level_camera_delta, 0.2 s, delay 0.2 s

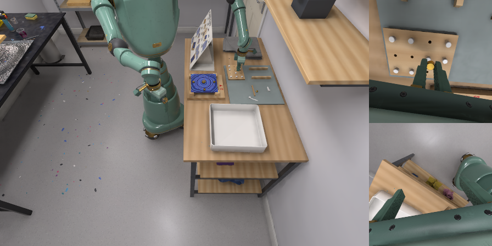R -149 739 644, 0 100 0, -76 0 64, 110. L 373 924 1136, 0 100 1, -14 1 -99, 15. Base. Camera 1797, -1 82 58, 100 2 0

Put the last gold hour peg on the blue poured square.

R500500500500500500500 L399473483500559501493 B500500500
